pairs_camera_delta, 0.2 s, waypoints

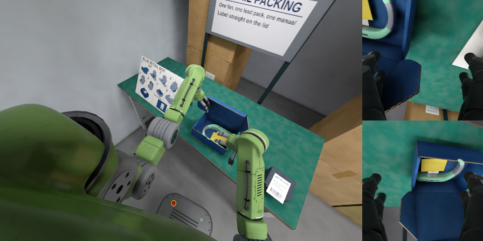R 251 116 659, 13 17 98, -89 -41 19, 126, tips 18 -74 147, 18 74 147, -18 74 147, -18 -74 147. L 97 -96 827, 14 46 88, -89 -33 31, 126, tips 19 74 146, 18 -74 146, -18 -74 147, -18 74 146. Base. Camera 788, 0 -58 -81

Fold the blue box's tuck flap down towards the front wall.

R: position x=+0 y=+0 z=+0 rotation rx=+0.0 ry=-0.1 rz=+0.0 thumb thumb_x=+0 thumb_y=-1 thumb_z=+0 index index_x=+0 index_y=+0 index_z=+0 middle middle_x=+0 middle_y=+0 middle_z=+0 ring ring_x=+0 ring_y=+0 ring_z=+0 | L: position x=+50 y=+25 z=-13 rotation rx=-2.1 ry=+0.7 rz=+0.1 thumb thumb_x=+0 thumb_y=+0 thumb_z=+0 index index_x=+0 index_y=+1 index_z=+0 middle middle_x=+0 middle_y=-1 middle_z=+0 ring ring_x=+0 ring_y=+0 ring_z=+0 | base forward=+0 left=+0 turn_left=+0.0
